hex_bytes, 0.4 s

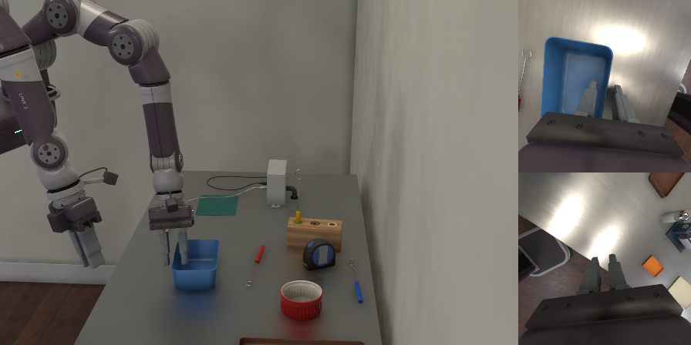R -318 642 1194, 27 96 -8, 68 -25 -69, 18. L -193 772 1435, 8 95 -31, -100 8 0, 30. Base. Camera 817, 0 36 93, 100 0 0

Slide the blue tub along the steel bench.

800800800800800800CE07FC8047FD800800800FFF800800800
